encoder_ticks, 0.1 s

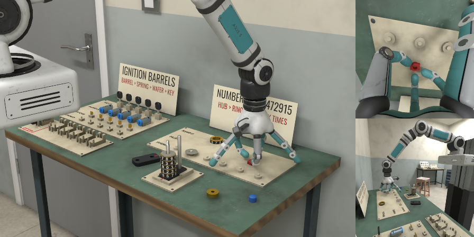R joints 6 68 74 0 37 -61, 677 -65 13, 0 0 -100, 58 82 0, 31, tips 0 -23 133, 113 -37 129, 14 19 132, -14 19 133, -113 -36 129. Torso joints 869. Base. Camera -225 -894 593, 58 74 -35, 78 -62 -1
2117,2826,2895,2050,2469,1354,31,0,-23,133,113,-37,129,14,19,132,-14,19,133,-113,-36,129,869,0,0,2048

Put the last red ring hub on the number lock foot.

2116,2846,2873,2049,2470,1352,31,0,-23,132,113,-37,129,14,19,132,-14,19,132,-113,-36,129,869,0,0,2048
